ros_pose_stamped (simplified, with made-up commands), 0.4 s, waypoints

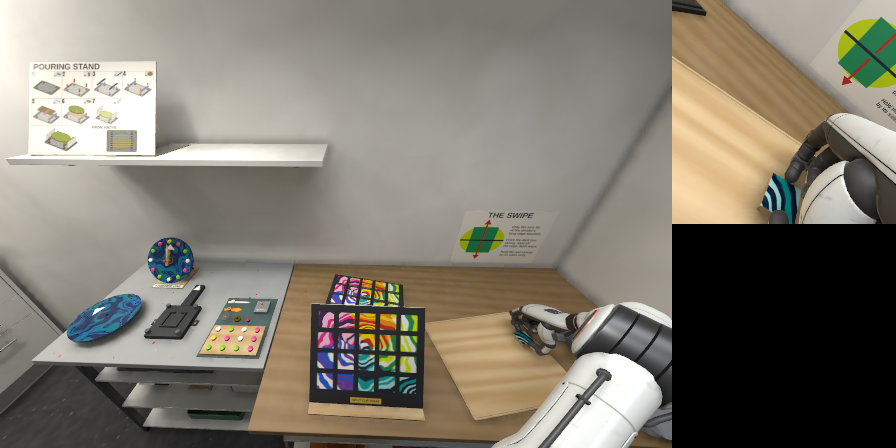R 548 -515 20, 0 -1 -100, 99 11 0, 21, tips 24 37 155, 24 97 157, 9 62 99, -14 58 88, -30 57 79. Base. Camera 32 156 792, 87 2 -50, 3 -100 0
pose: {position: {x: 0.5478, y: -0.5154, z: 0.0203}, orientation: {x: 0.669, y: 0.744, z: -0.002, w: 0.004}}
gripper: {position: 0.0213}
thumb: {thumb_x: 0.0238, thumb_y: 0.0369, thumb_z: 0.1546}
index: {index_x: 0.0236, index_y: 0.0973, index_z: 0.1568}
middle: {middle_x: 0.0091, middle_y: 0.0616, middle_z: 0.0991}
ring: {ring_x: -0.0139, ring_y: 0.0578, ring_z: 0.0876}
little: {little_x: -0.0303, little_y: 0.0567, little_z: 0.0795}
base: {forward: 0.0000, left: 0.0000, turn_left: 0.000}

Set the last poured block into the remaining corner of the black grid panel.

pose: {position: {x: 0.5542, y: -0.4678, z: 0.0483}, orientation: {x: 0.618, y: 0.786, z: 0.002, w: 0.009}}
gripper: {position: 0.0067}
thumb: {thumb_x: 0.0247, thumb_y: 0.0448, thumb_z: 0.1526}
index: {index_x: 0.0257, index_y: 0.0893, index_z: 0.1536}
middle: {middle_x: 0.0091, middle_y: 0.0626, middle_z: 0.0935}
ring: {ring_x: -0.0148, ring_y: 0.0591, ring_z: 0.0827}
little: {little_x: -0.0306, little_y: 0.0584, little_z: 0.0746}
base: {forward: 0.0000, left: 0.0002, turn_left: 0.000}
